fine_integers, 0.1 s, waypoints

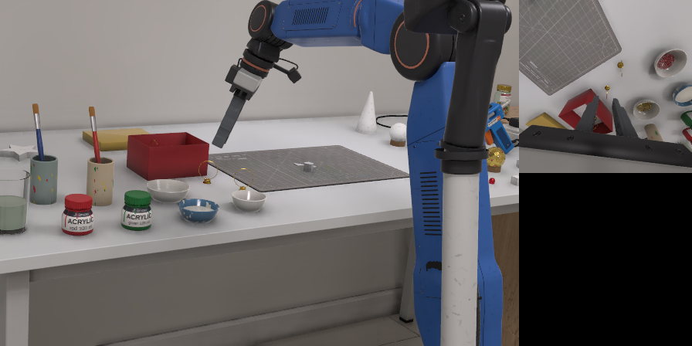R 985 -17 102, 22 26 -94, -76 64 0, 32. Camera -574 938 552, 79 -54 -27, -54 -84 9
98534,-1712,10194,-11879,25561,2090,3238

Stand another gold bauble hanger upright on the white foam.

98385,-1966,9628,-11955,25598,2084,3238
